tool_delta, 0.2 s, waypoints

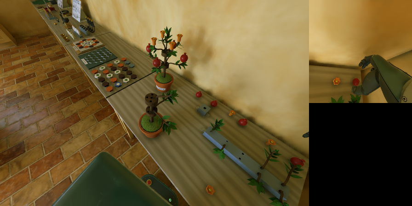R 703 477 196, -2 100 -2, 97 2 23, 66, tips 15 6 125, 24 87 125, 7 88 126, -10 40 66, -22 39 59. Base. Camera 1513, 0 79 61, 100 0 0

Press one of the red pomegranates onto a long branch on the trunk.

R461517550498502512501t500499499i500500500m500499499r500500500l500500500 B500500500
